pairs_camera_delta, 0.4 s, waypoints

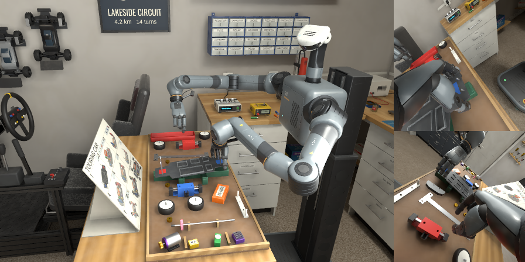R -79 -12 1484, -1 91 41, 15 41 -90, 13, tips 16 26 123, 25 68 124, 6 43 75, -13 40 67. L 115 141 1305, 9 92 37, 13 36 -93, 63, tips 17 -6 123, 27 -87 125, 6 -84 124, -16 -88 121. Base. Camera 737, 1 -91 -41

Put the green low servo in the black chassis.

R: position x=+0 y=+0 z=+0 rotation rx=+0.3 ry=-0.2 rz=+0.3 grip=+1 thumb thumb_x=+0 thumb_y=+0 thumb_z=+0 index index_x=+0 index_y=-1 index_z=+0 middle middle_x=+0 middle_y=+0 middle_z=+0 ring ring_x=+0 ring_y=+0 ring_z=-1 | L: position x=+1 y=+5 z=+2 rotation rx=+0.1 ry=-0.1 rz=+0.3 grip=-16 thumb thumb_x=+0 thumb_y=-16 thumb_z=+0 index index_x=+0 index_y=+10 index_z=+0 middle middle_x=+0 middle_y=+2 middle_z=+0 ring ring_x=-1 ring_y=+1 ring_z=+0 | base forward=+0 left=+0 turn_left=+0.0
